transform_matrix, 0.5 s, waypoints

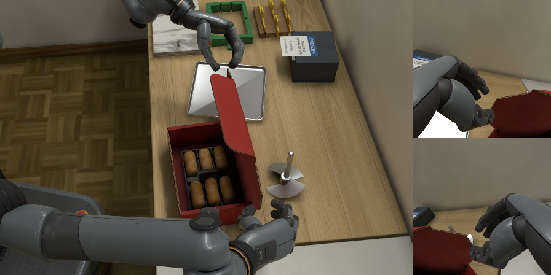R 756 -160 999, -22 79 -58, 96 28 1, 25, tips 17 26 123, 25 68 125, 6 68 125, -15 69 121. L 615 190 1001, 40 -72 -57, -88 -48 -3, 26, tips 17 -26 123, 25 -68 125, 6 -68 125, -14 -68 121. Base. Camera 760 -611 1774, -14 60 -79, 98 22 -1
right matrix: -0.167 0.961 -0.222 0.756 0.554 0.277 0.785 -0.160 0.816 0.008 -0.578 0.999; gripper: 0.025; thumb: 0.017 0.026 0.123; index: 0.025 0.068 0.125; middle: 0.006 0.068 0.125; ring: -0.015 0.069 0.121
left matrix: 0.252 -0.879 0.404 0.615 -0.511 -0.475 -0.716 0.190 0.822 -0.025 -0.569 1.001; gripper: 0.026; thumb: 0.017 -0.026 0.123; index: 0.025 -0.068 0.125; middle: 0.006 -0.068 0.125; ring: -0.014 -0.068 0.121
base: 0.000 0.000 0.000

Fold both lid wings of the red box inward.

right matrix: -0.164 0.958 -0.234 0.754 0.554 0.285 0.782 -0.135 0.816 -0.001 -0.578 1.000; gripper: 0.022; thumb: 0.017 0.028 0.123; index: 0.025 0.064 0.125; middle: 0.006 0.065 0.125; ring: -0.015 0.066 0.121
left matrix: 0.270 -0.875 0.401 0.618 -0.506 -0.483 -0.715 0.175 0.819 -0.010 -0.573 1.005; gripper: 0.023; thumb: 0.017 -0.028 0.123; index: 0.025 -0.065 0.125; middle: 0.006 -0.065 0.125; ring: -0.014 -0.065 0.121
